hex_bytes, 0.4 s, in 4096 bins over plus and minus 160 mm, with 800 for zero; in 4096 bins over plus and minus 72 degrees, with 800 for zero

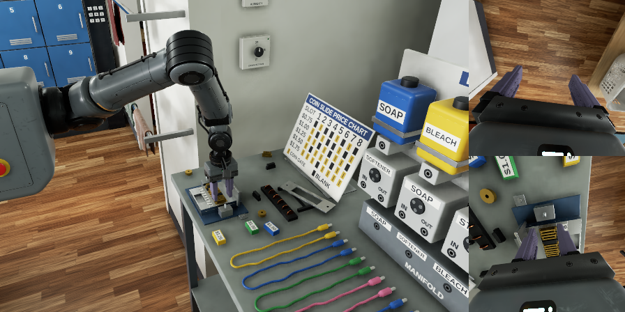R -46 719 972, 0 100 0, -92 0 -40, 40. L -870 752 1265, 0 100 0, -93 0 -37, 94. Base. Camera 786, 0 51 86, 100 1 0

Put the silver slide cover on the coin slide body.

87760E58A7F77FA78D3AB800800800800800800000800800800
